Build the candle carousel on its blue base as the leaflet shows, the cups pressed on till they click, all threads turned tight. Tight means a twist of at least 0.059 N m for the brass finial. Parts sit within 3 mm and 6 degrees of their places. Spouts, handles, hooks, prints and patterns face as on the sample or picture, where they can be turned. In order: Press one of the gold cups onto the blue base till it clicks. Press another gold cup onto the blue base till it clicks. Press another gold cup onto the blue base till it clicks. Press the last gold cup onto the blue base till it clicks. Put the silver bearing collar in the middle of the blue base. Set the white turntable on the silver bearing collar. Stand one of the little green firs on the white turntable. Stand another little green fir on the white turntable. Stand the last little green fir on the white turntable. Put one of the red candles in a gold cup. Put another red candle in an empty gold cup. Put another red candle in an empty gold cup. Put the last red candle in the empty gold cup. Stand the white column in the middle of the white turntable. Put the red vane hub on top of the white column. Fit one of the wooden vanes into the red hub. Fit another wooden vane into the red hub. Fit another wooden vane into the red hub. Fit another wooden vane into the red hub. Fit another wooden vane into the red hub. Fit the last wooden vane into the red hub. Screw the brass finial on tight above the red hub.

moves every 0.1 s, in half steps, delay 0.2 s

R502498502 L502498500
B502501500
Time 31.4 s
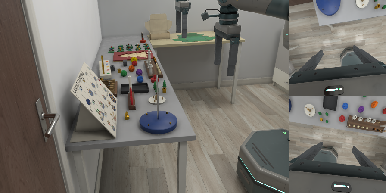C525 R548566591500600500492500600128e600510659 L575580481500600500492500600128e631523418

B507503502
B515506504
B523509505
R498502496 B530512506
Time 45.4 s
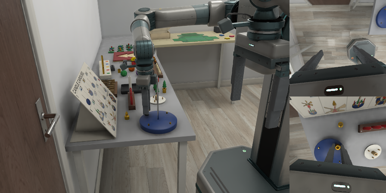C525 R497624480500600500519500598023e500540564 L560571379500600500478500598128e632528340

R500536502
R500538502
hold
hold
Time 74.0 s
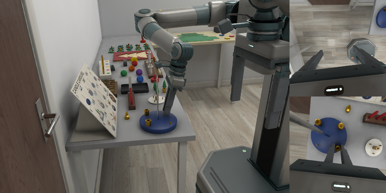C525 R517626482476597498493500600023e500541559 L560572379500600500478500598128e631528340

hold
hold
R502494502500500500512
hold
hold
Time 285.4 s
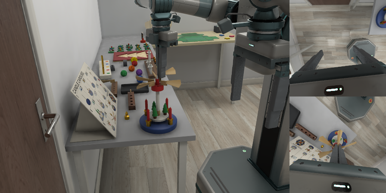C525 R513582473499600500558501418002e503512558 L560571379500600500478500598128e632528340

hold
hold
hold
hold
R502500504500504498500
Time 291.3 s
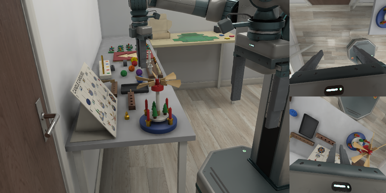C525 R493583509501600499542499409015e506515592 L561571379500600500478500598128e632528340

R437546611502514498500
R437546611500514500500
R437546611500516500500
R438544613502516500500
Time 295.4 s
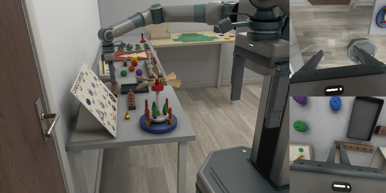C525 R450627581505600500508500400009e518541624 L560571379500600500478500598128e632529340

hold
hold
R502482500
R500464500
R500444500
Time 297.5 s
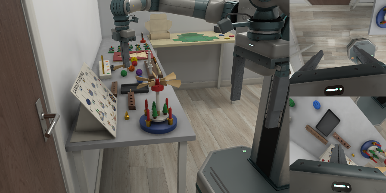C525 R476588530503600501564499423002e510522608 L560571379500600500478500598128e632529340

R561448391498462500500
R561448391498464500500
R561448391498464500500
R559448391498464500500
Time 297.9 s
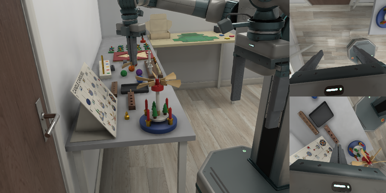C525 R486579510502600501580499439002e506515594 L561571379500600500478500598128e632529340

R559448391498462500500
R559448391498462502500
R561448391498462502500e505464392
R561450389498462502500
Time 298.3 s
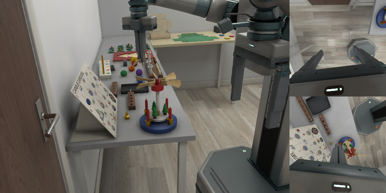C525 R495571491502600501591499458002e504510577 L561571379500600500478500598128e632529340

R561458391498462500500
R553490405498460500500
R542530428498458500500
R524568457498460502500
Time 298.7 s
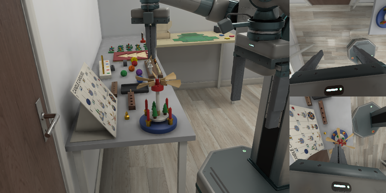C525 R505563472501600501598500480002e505504558 L561571379500600500478500598128e631529340

R511588481498464502500
R504582496498474502500
R502564502500482500500
R502540502
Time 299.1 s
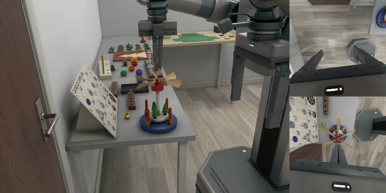C525 R509574464500600501600500503002e505510549 L560571379500600500478500598128e631529340

R502524502500496500500
R502514502
hold
R500504504
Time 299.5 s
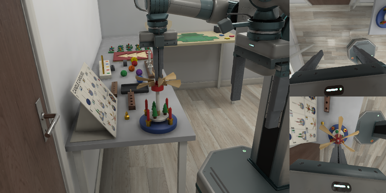C525 R509581464500600501600500509002e503515549 L561571379500600500478500598128e631529340

hold
hold
hold
R502498502
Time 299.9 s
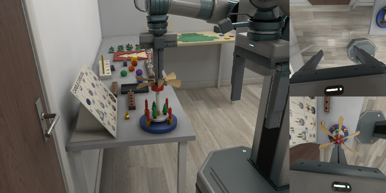C525 R509582464499600500600500509002e503516549 L561571379500600500478500598128e631529340

hold
hold
R502498504
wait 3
R500500504
hold
R500502506500498498500
R500502506
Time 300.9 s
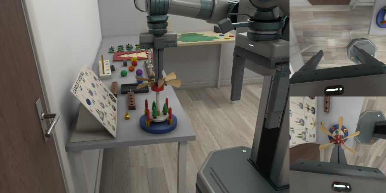C525 R509583464499600501600500509002e503516549 L561571379500600500478500598128e631529340

R500508506
R500514504
hold
hold
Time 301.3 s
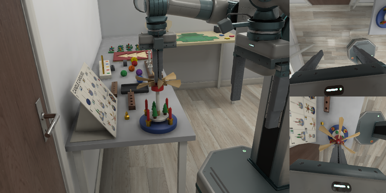C525 R509584465500600501600500509002e503517550 L560571379500600500478500598128e631529340

R502502502
hold
hold
hold
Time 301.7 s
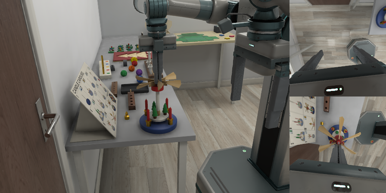C525 R509585465500600501600500509002e503518550 L561571379500600500478500598128e631529340

hold
R502508502502500500500
R502518502
R502526502
R500526502502500500500
R500520502
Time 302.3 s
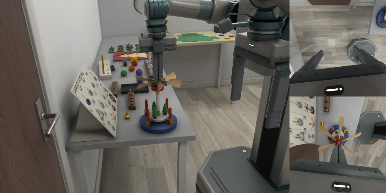C525 R509586465500600501600499509002e503519549 L561571379500600500478500598128e631529340

hold
hold
hold
R500508502500500500508
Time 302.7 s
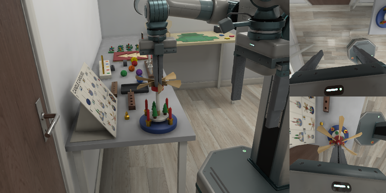C525 R509588465500600502600500509002e503519548 L561571379500600500478500598128e631529340

R500500502
R500496502498502500508
R500494502498504500500
hold
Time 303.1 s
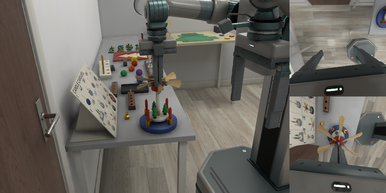C525 R509588465500600503600499509002e503520548 L561571379500600500478500598128e631529340

R502496502500502500510
R502496502500500500508
hold
hold
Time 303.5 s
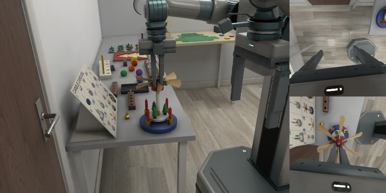C525 R509587465501600502600499508012e503519549 L560571379500600500478500598128e631529340

hold
hold
R500484502
R502470502
R502454502
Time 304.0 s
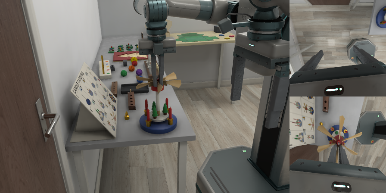C525 R509587465501600502600499508010e503519549 L560571379500600500478500598128e631529340

R500448504500498500500
R489454511500488500500
R473464519500476500500
R461476524500464500500
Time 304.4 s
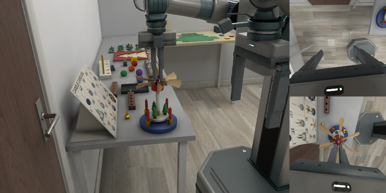C525 R509580465501600502600499509010e503516549 L561571379500600500478500598128e631529340

R453484524500458500500
R449492523500456500500
R445500519498454500500
R445510515498454500500
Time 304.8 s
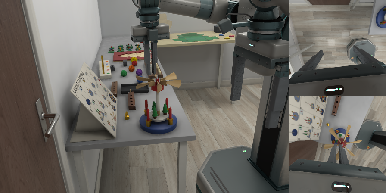C525 R502576468500600502596499529010e503515552 L560571379500600500478500598128e631529340

R442520511500454500500
R444526509500454500500
R444530507500454500500
R442530507498454500500
